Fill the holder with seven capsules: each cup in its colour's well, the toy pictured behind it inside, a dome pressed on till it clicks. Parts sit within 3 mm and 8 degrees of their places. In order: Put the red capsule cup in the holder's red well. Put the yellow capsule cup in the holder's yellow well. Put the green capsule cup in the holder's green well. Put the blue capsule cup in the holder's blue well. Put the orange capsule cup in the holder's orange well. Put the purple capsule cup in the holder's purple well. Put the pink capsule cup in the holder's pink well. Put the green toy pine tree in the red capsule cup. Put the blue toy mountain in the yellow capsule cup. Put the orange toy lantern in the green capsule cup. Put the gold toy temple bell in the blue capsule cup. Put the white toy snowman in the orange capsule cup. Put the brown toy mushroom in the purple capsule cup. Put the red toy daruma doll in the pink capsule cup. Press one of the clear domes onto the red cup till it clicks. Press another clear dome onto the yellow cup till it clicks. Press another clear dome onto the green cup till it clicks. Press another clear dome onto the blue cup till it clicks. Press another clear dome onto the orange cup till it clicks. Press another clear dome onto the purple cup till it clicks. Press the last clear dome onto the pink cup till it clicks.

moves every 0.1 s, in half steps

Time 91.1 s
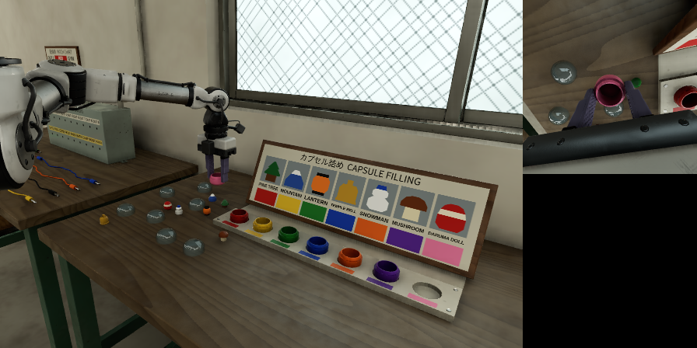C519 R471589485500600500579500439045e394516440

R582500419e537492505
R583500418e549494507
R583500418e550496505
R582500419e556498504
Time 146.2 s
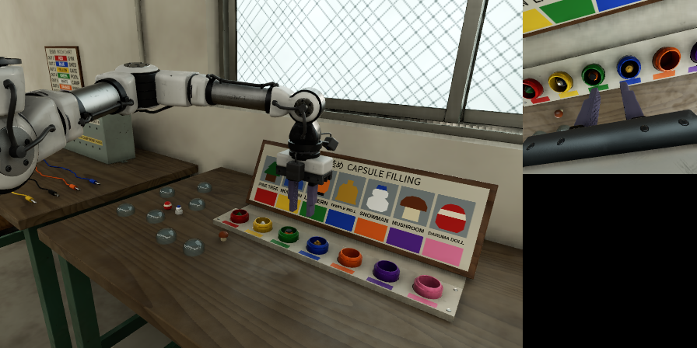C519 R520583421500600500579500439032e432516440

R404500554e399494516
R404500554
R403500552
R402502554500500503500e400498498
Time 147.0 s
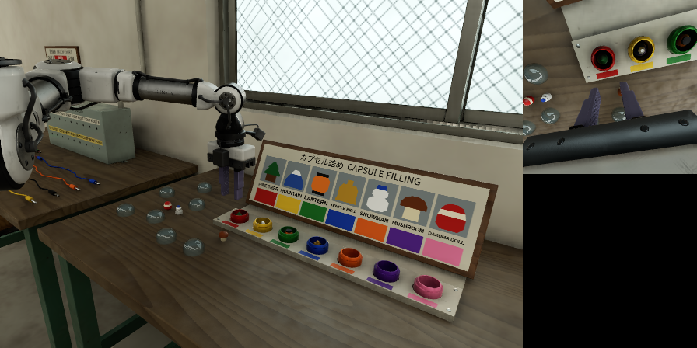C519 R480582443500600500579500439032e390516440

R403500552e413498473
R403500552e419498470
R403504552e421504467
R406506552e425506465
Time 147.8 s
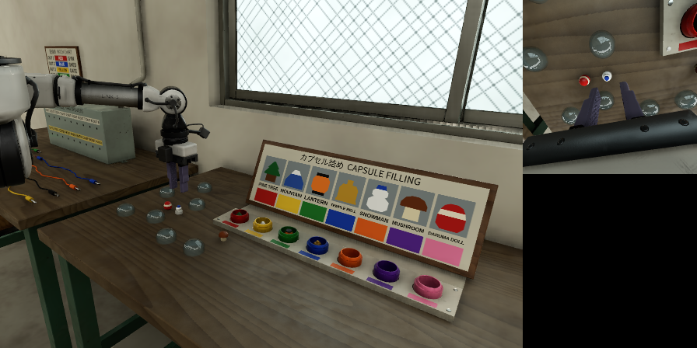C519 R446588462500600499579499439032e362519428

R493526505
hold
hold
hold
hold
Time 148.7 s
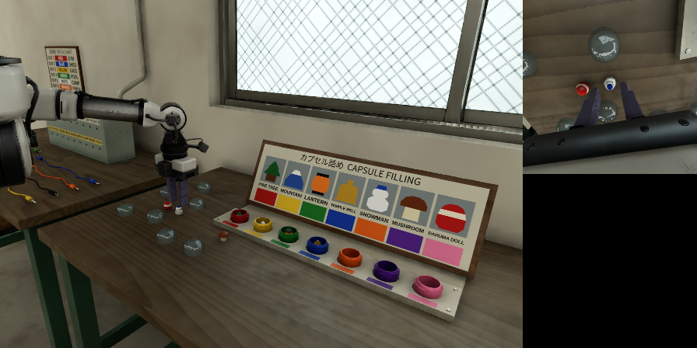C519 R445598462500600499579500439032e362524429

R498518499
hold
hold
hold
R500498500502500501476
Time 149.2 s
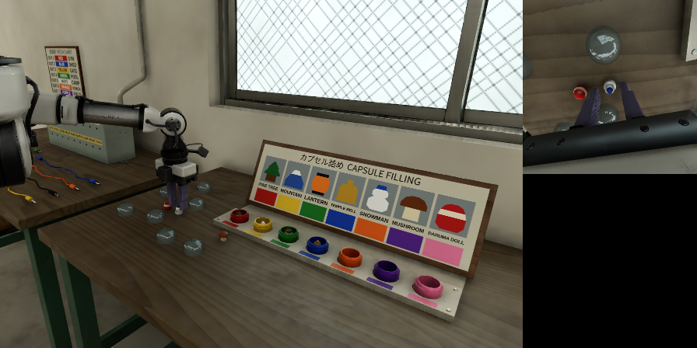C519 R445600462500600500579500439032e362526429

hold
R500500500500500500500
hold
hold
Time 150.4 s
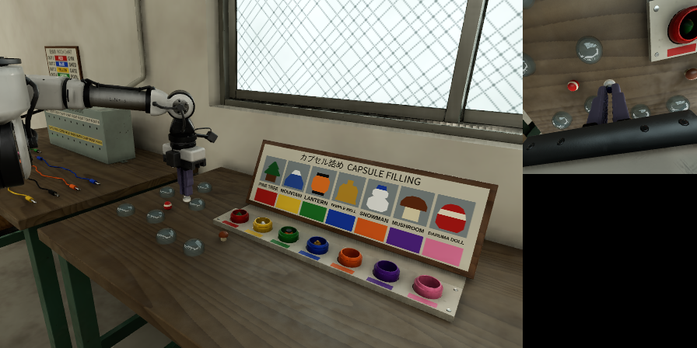C519 R454588457500600500579500439009e368519431

R594494445e575498535
R594500445e579502533
R594500445e584500530
R594500445e585498526
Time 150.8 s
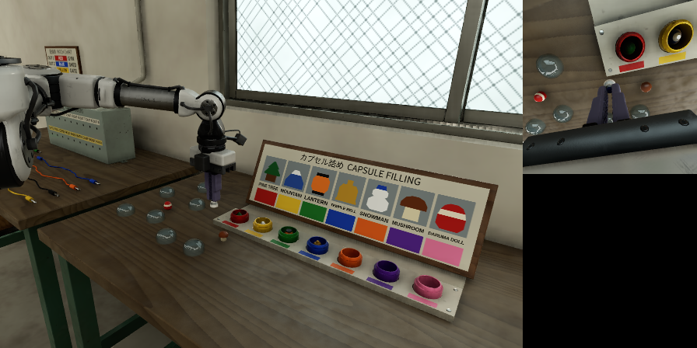C519 R473587446499600500579501439009e384518438

R596500446e590500522
R594500445e591504518
R594500445e595506513
R594500445e595504508
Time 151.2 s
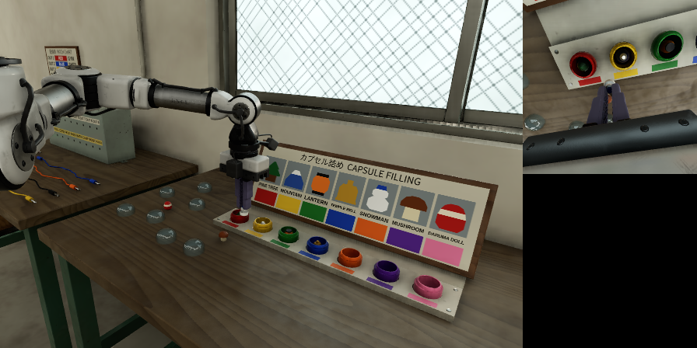C519 R493587435499600500579501439009e404519442

R596500446e597502502
R594500445e599502496
R594500445e599504490
R594500445500500497500e598506485
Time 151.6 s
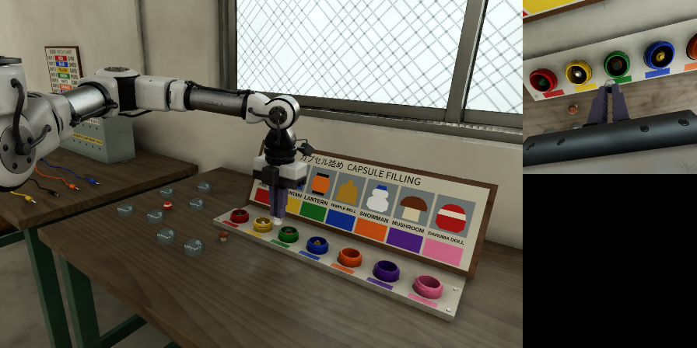C519 R512587423499600500579501439009e425519442

R593500447e595506479
R594498448e598502472
R594500445e598506466
R590502447e593508462
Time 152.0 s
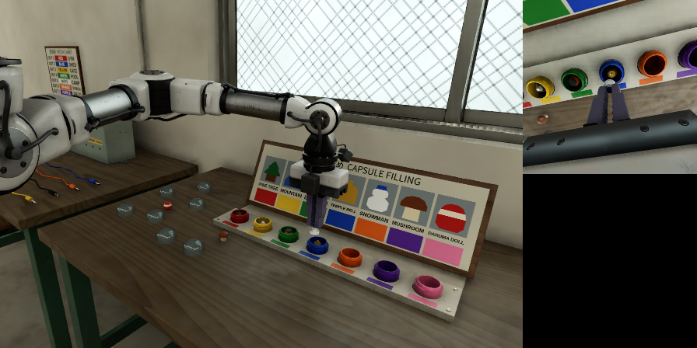C519 R532587412499600500579501439009e445520436

R581504452e580508462
R564508462e563510467
R548514472e548510472
R530514486
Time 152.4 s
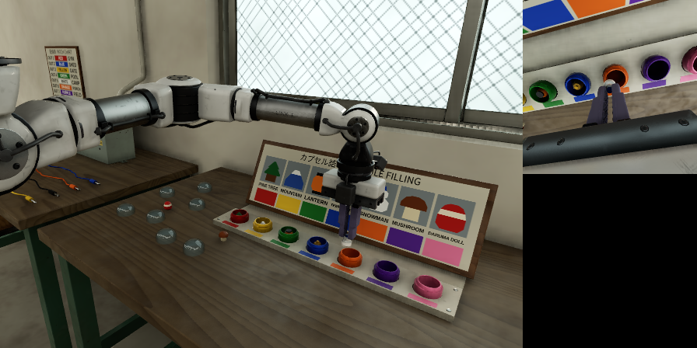C519 R546589404499600500579501439009e460522429

R512508495
hold
hold
hold
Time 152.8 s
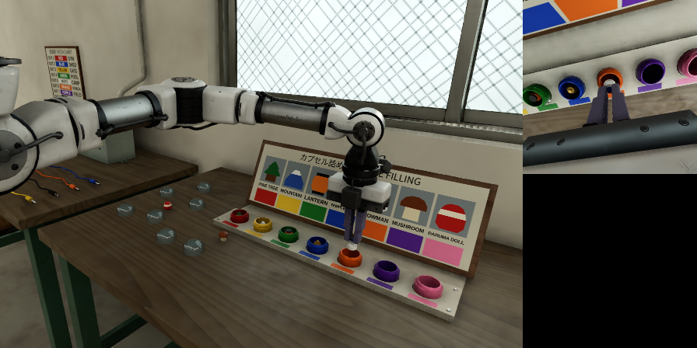C519 R547590404500600500579500439009e461523428

hold
R498512499
R498524499
R498530499
R500526500
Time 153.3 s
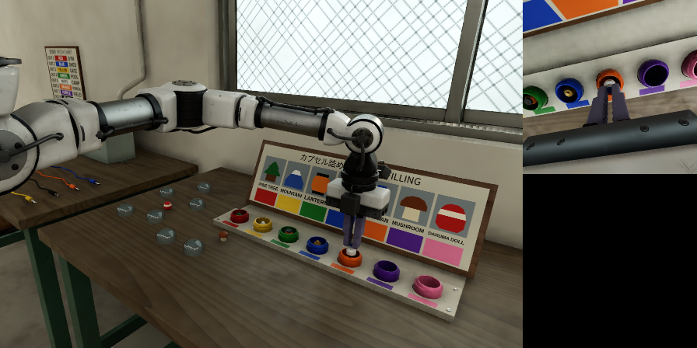C519 R547594403500600500579500439009e461525428

R500518500
R500512500
hold
hold
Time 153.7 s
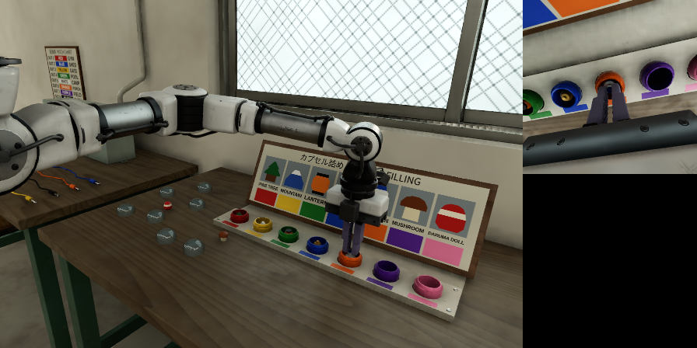C519 R547597403500600500579500439009e461527428

R500500500
hold
R500500500500500500528
hold
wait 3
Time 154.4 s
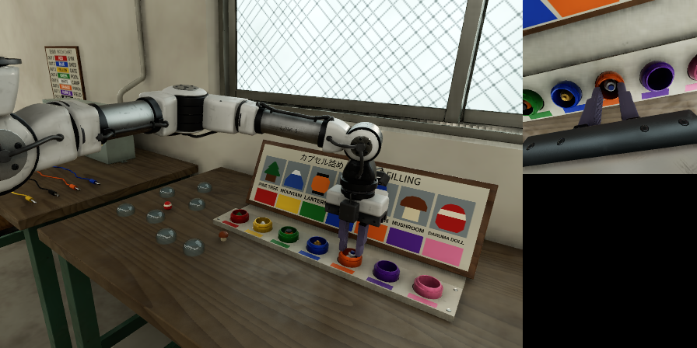C519 R547597403500600501579500439031e461527428

hold
hold
hold
R500498500
R500488500
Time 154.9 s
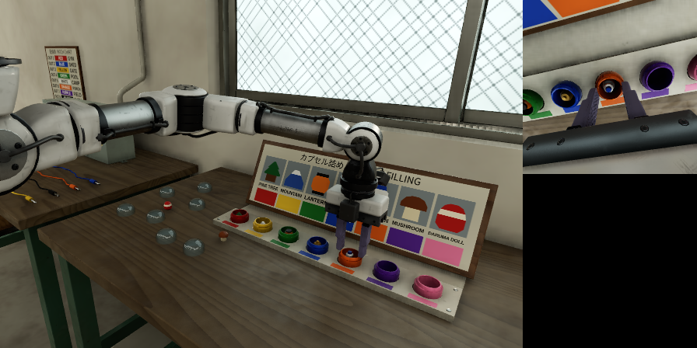C519 R547597403500600501579500439037e461527428

R500478500
R500470500
R500472500
R500480500
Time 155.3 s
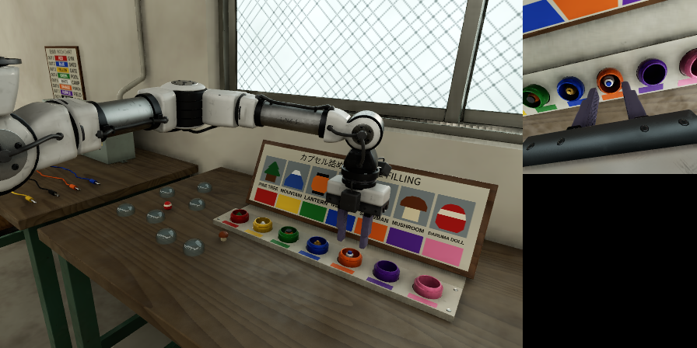C519 R547591403500600501579500439037e461524428

hold
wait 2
R500502500500500500463
hold
hold
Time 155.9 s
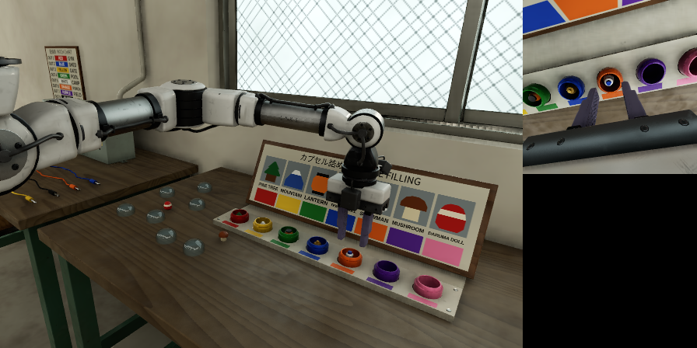C519 R547591403500600501579500439031e461524428

hold
hold
hold
R499508502e500496500
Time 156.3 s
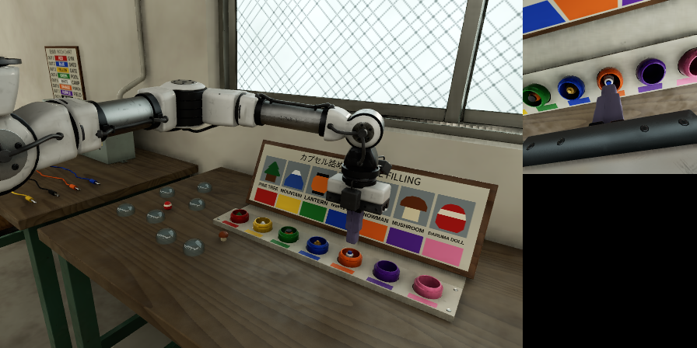C519 R547591403500600501579500439000e461524428

R497526503
R499534504
R499530502
R500516500
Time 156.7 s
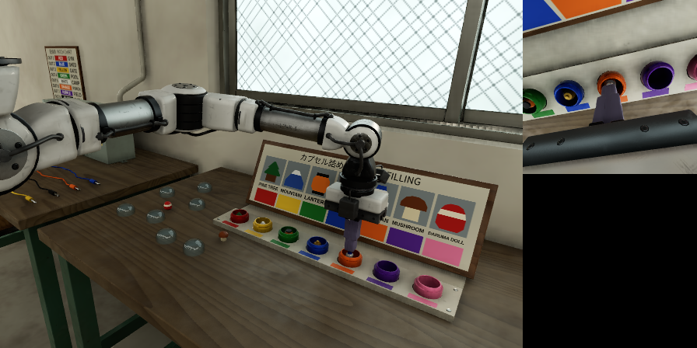C519 R547596404500600500579501439000e461526428

R500508500
R501504498
hold
R503504497
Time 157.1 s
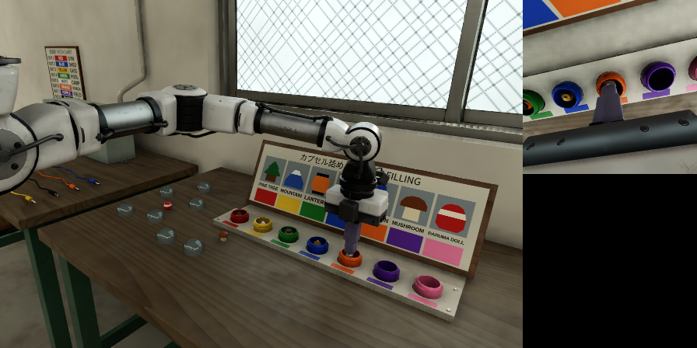C519 R547597404500600501579500439000e461527428

R503502497
hold
hold
R500498500
R500490500
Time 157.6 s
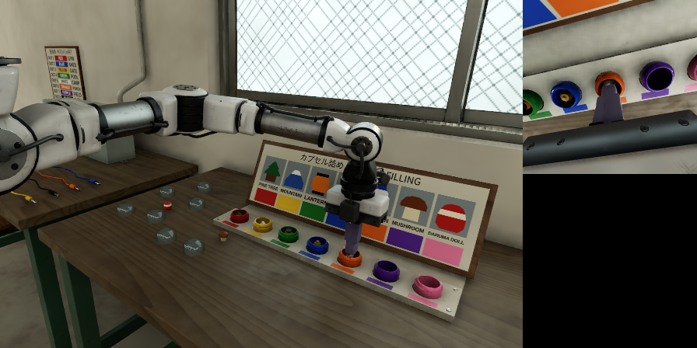C519 R547597403500600501579501439000e461527428

R500480500
R500470500
R499462502e497474500
R499456502
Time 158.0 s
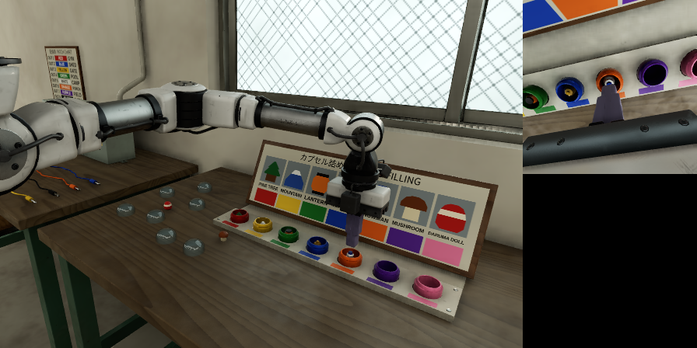C519 R547591403500600500579500439000e461524428

R500462500
hold
hold
hold
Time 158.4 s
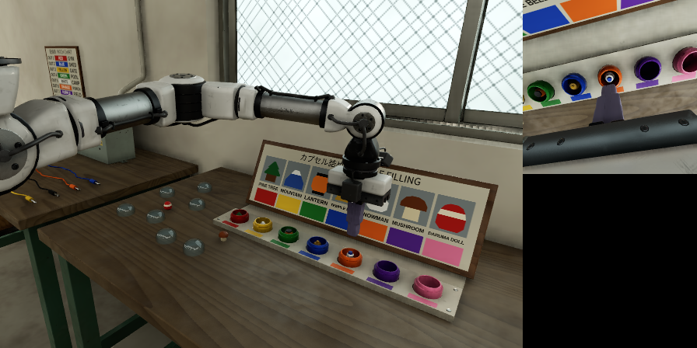C519 R547586403500600501579500439000e461521428

hold
R492488504500500500537
R480476509499500502500
R454478522495500503500
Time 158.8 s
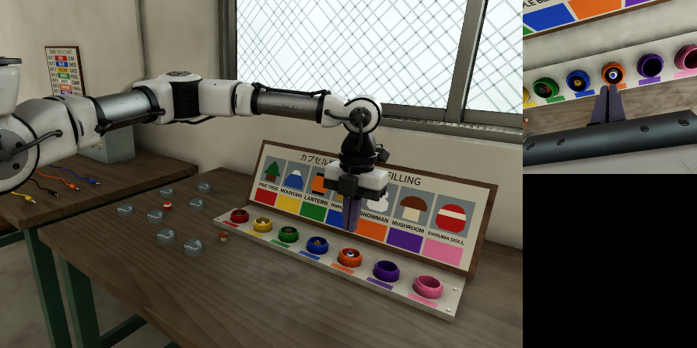C519 R544584404499600500579501439009e459520429

R429490533491500508500e439496533
R406498542487500510500e417500541
R395500549487500510500e410504540
R391500551487500510500e403506537
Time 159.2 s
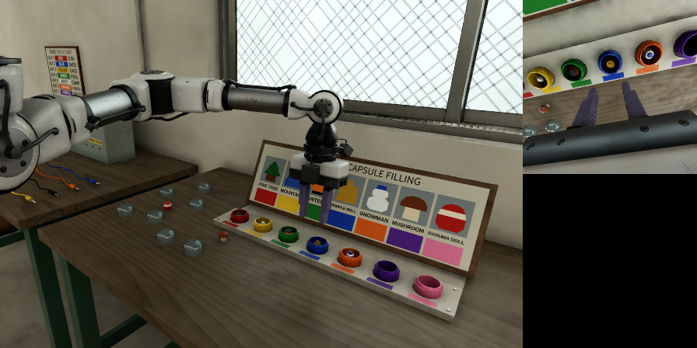C519 R525583413493599491579500439037e443520437

R390500549487500513500e406506529
R390500549487500513500e406508524
R393500549485500511500e405508518
R393502549487500510500e407506512
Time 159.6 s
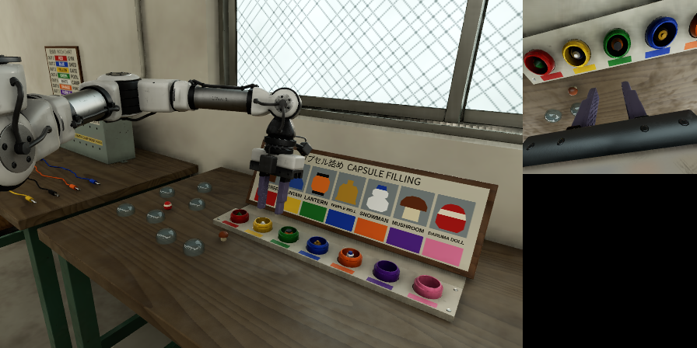C519 R503583423486597482579500439037e423521442

R393504549488500511500e410504506
R403514542487500513500e428510503
R420526535485500511500e440518500
R448536522487500510500
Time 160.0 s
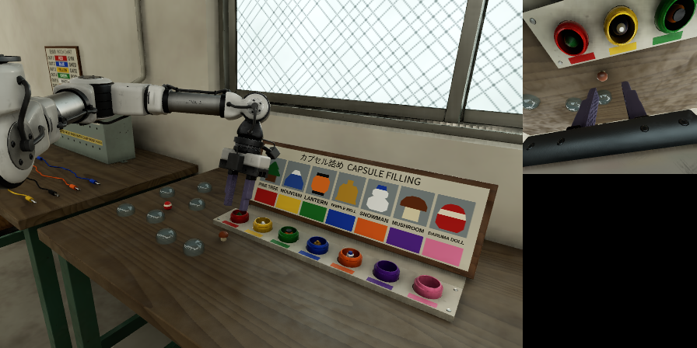C519 R484586431479594472579499439037e407524443

R470540512488500511500
R490524502
R497510500497502503500
hold
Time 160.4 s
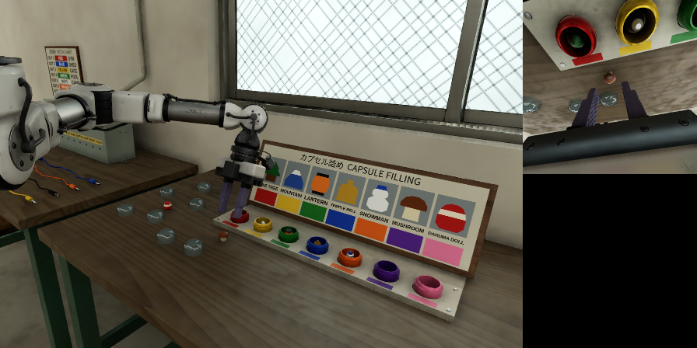C519 R481591432475592468579500439037e406527443

R500500500500500500500
R501502498
R497516495
R490532490
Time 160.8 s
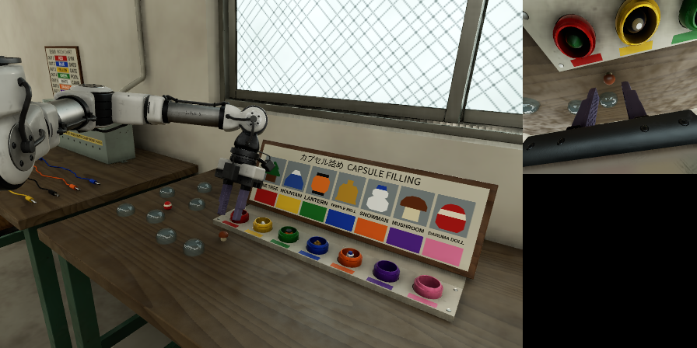C519 R481593431475592468579500439037e406528443

R486542489
R487544487
R489536488e493510499
R492524491e493506499
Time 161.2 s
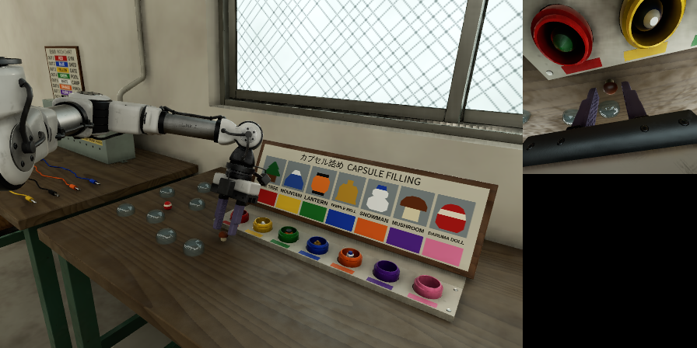C519 R479601429475592468579500439037e404532443

R497512495
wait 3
R500500500500500500482
hold
hold
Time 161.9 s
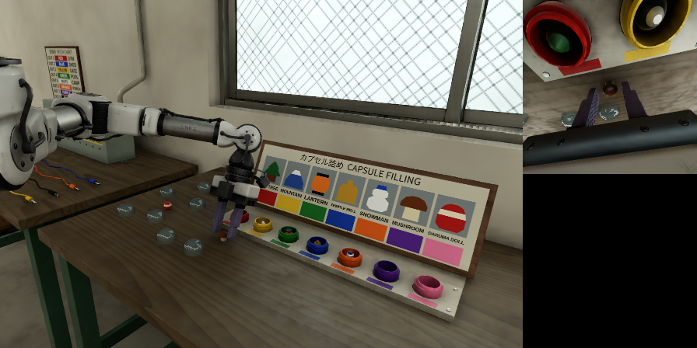C519 R478602428476592468579500439037e404533443

hold
hold
hold
R500490500
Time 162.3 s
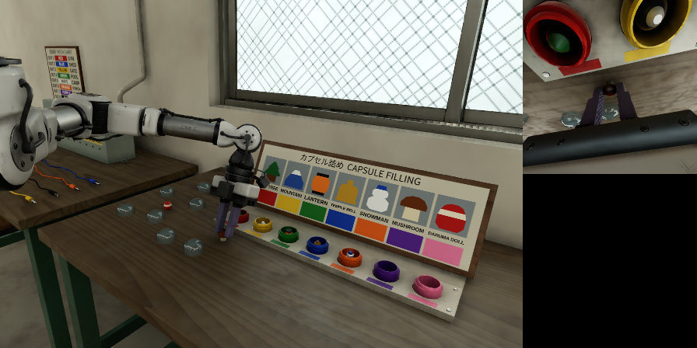C519 R478602428476592468579500439022e404533443

R500472500
R511452496501500498500
R529440487507500495500
R556446476509500495500
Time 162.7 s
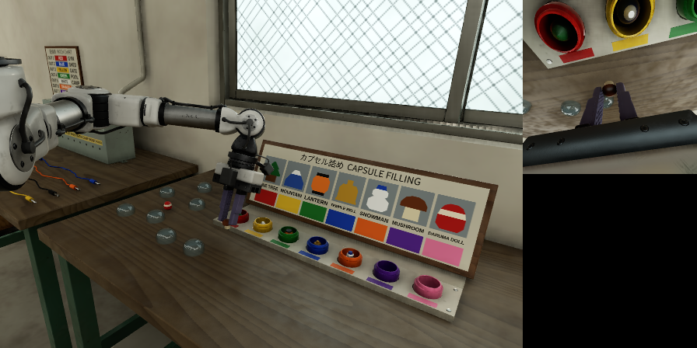C519 R482592427478593471579500439022e405529443

R582464463509500492500e571474501
R601482456509500492500e587484499
R608494454510500490500e596490493
R609500452509500492500e601498487
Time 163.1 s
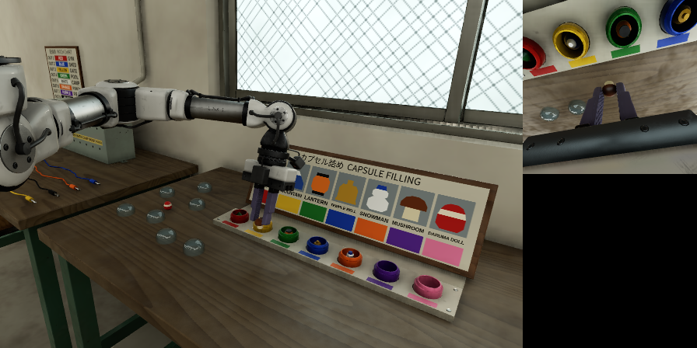C519 R503588418482596478579500439022e421525442

R611498454509500492500e600496482
R609500452510500490500e600498476
R607500451510500490500e594494471
R606502453510500490500e593498465
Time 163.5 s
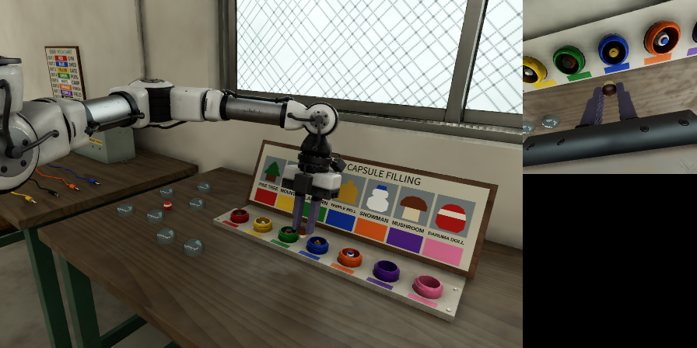C519 R525588408487598485579501439022e442524438

R608500454510500490500e594496458
R609500452510500490500e595496451
R609500452509498492500e593500444
R604502456509498492500e585498440
